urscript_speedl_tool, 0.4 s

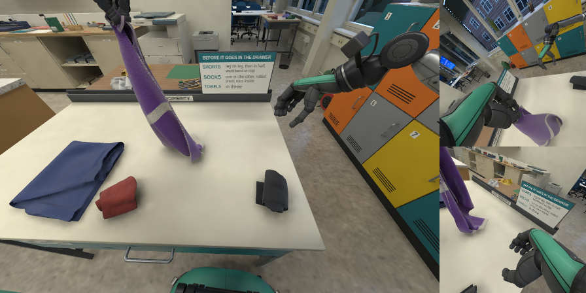R 183 248 345, -36 92 -15, -38 1 92, 44, tips 15 17 124, 21 76 126, 4 76 126, -13 77 122, -27 79 109. L -180 23 347, 11 99 9, -79 14 -60, 0, tips 21 -39 125, 22 -56 127, 5 -51 125, -12 -47 122, -28 -49 109. Base. Head 6 36. Camera 1233, -1 73 68, 100 2 0

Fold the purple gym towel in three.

speedl(in_tool([0.038, 0.012, -0.025, -0.12, 0.32, 0.17]), a=5) # right
rq_move(139) # right
set_thumb([0.000, 0.000, 0.000]) # right
set_index([0.000, 0.000, 0.000]) # right
set_middle([0.000, 0.000, 0.000]) # right
set_ring([0.000, 0.000, 0.000]) # right
set_little([0.000, 0.000, 0.000]) # right
speedl(in_tool([-0.001, -0.021, -0.075, 0.05, 0.03, 0.24]), a=5) # left
rq_move(255) # left
set_thumb([0.000, 0.000, 0.000]) # left
set_index([0.000, 0.000, 0.000]) # left
set_middle([0.000, 0.000, 0.000]) # left
set_ring([0.000, 0.000, 0.000]) # left
set_little([0.000, 0.000, 0.000]) # left
set_base([0.000, 0.000, 0.000])
set_head([0.00, 0.00])
